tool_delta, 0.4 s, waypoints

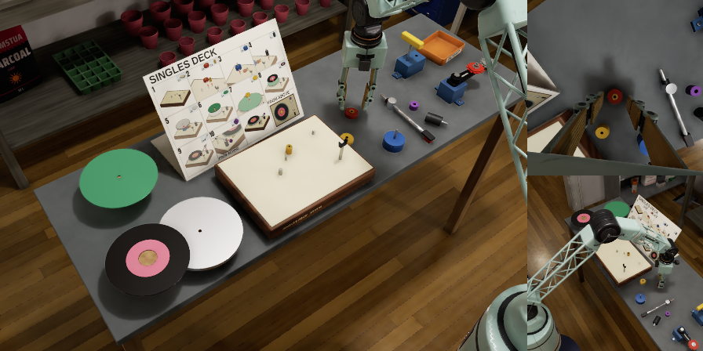R 305 1145 1280, 0 100 -1, 100 0 -4, 59. Camera 1207, 1 76 64, 100 -1 0

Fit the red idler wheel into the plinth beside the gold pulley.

R502500536500501500500
